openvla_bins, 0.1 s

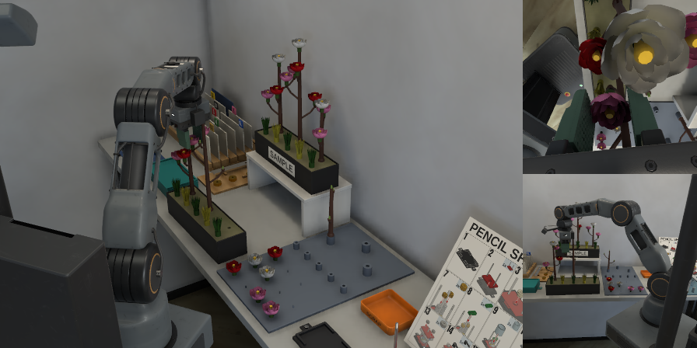R -179 -88 1746, 4 87 49, 76 -34 56, 34. Camera 1816, -3 -88 -48

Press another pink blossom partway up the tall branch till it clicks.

128 128 128 128 128 128 69
